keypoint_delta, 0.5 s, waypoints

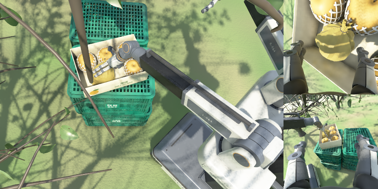R 377 800 869, -89 34 -29, -27 12 96, 126, tips 0 -75 146, 12 74 147, -12 74 147. L -72 1097 607, -50 86 -6, 70 45 56, 126, tips 0 78 144, 12 -77 145, -12 -75 145. Camera 1847, 11 91 39, 99 -12 0

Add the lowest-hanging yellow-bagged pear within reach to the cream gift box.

R500500500500500500500500500 L517403502501501499501501500t500499500i500501500m500500500
